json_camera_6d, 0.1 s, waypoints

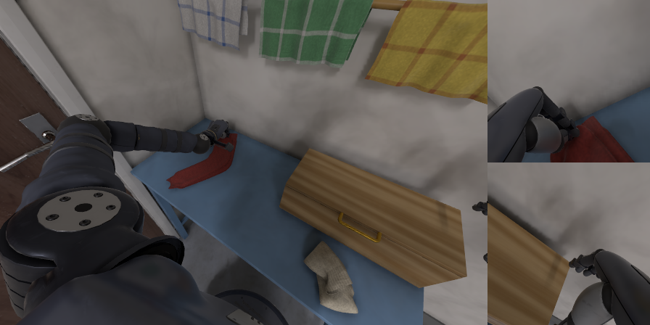R 470 132 356, 0 67 74, 57 -61 55, 96, tips 15 -12 123, 21 106 124, 4 106 125, -13 107 122, -28 104 102. L -77 -128 854, 18 17 97, -28 95 -12, 0, tips 11 -48 123, 20 -44 123, 4 -55 129, -12 -47 122, -28 -49 110. Base. Head 35 48. Camera 585, 0 -67 -74
{"right": {"position": [0.470, 0.132, 0.356], "rotation": [-0.819, -0.426, 0.384, 0.574, -0.608, 0.549], "gripper": 0.096, "thumb": [0.015, -0.012, 0.123], "index": [0.021, 0.106, 0.124], "middle": [0.004, 0.106, 0.125], "ring": [-0.013, 0.107, 0.122], "little": [-0.028, 0.104, 0.102]}, "left": {"position": [-0.077, -0.128, 0.854], "rotation": [0.944, 0.246, -0.220, -0.277, 0.953, -0.121], "gripper": 0.000, "thumb": [0.011, -0.048, 0.123], "index": [0.020, -0.044, 0.123], "middle": [0.004, -0.055, 0.129], "ring": [-0.012, -0.047, 0.122], "little": [-0.028, -0.049, 0.110]}, "base": [0.000, 0.000, 0.000], "head": [0.611, 0.837]}

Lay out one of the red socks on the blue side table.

{"right": {"position": [0.471, 0.132, 0.356], "rotation": [-0.819, -0.426, 0.384, 0.574, -0.608, 0.549], "gripper": 0.096, "thumb": [0.015, -0.012, 0.123], "index": [0.021, 0.106, 0.124], "middle": [0.004, 0.106, 0.125], "ring": [-0.013, 0.107, 0.122], "little": [-0.028, 0.104, 0.102]}, "left": {"position": [-0.077, -0.125, 0.855], "rotation": [0.940, 0.249, -0.232, -0.285, 0.948, -0.139], "gripper": 0.000, "thumb": [0.016, -0.060, 0.118], "index": [0.019, -0.037, 0.120], "middle": [0.005, -0.040, 0.122], "ring": [-0.012, -0.047, 0.122], "little": [-0.027, -0.049, 0.110]}, "base": [0.000, 0.000, 0.000], "head": [0.608, 0.838]}
